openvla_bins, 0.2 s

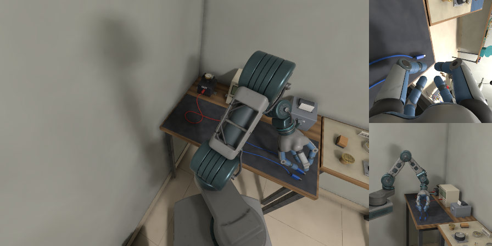R 472 162 667, 52 82 25, -14 37 -92, 32, tips 0 -26 158, 26 0 158, 0 25 158, -26 0 158. Base. Camera 1513, 0 -61 -79

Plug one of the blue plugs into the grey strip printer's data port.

136 134 138 117 134 124 50 128 128 128 128 128 128 128 128 128 128 128 128 128 128 128
